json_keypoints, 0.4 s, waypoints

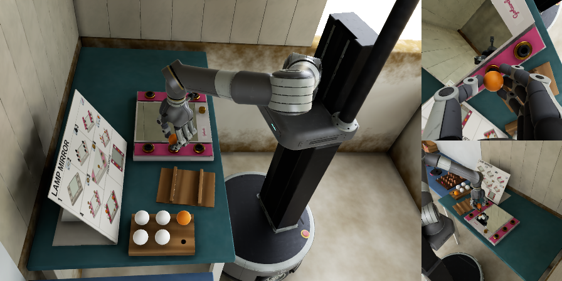R 480 -42 934, 0 0 -100, -57 82 0, 39, tips 0 -29 176, 30 24 177, 0 33 179, -30 24 177. Base. Camera 745 837 1923, -29 -62 -73, -94 31 11
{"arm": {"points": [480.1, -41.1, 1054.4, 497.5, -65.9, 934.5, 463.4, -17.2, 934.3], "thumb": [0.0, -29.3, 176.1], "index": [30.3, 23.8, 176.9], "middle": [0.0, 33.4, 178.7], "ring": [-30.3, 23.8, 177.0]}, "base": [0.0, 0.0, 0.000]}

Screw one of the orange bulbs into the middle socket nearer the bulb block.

{"arm": {"points": [479.0, -41.5, 1053.3, 486.3, -63.1, 933.4, 472.1, -20.8, 933.2], "thumb": [0.0, -26.4, 175.1], "index": [30.3, 25.7, 177.9], "middle": [0.0, 25.4, 176.7], "ring": [-30.3, 26.6, 177.6]}, "base": [0.1, 0.0, 0.001]}
